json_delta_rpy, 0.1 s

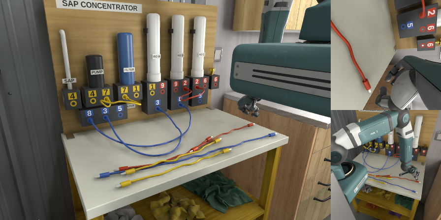R 495 -360 56, -2 -58 -82, 100 1 -4, 8, tips 18 30 107, 18 64 108, 7 44 74. Camera -136 478 404, 82 -48 -32, -51 -86 1

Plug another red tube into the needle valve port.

{"arm": {"position": {"x": -1.0, "y": -2.9, "z": -2.4}, "rotation": {"roll": 0.4, "pitch": -0.8, "yaw": -1.1}}}
